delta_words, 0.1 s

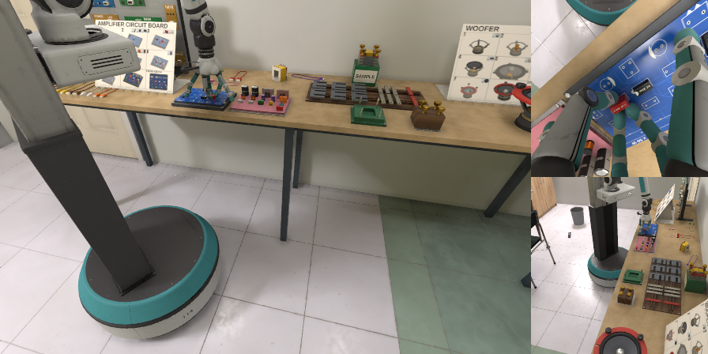R -225 417 1059, 0 100 0, 24 0 97, 17, tips 0 -16 147, 99 -32 140, 10 13 147, -10 13 147, -98 -32 140. Base. Camera 1239, 0 63 78, 100 1 0

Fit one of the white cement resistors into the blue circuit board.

R up 3 open 1t500500500i511496492m500500500r501500500l489497492
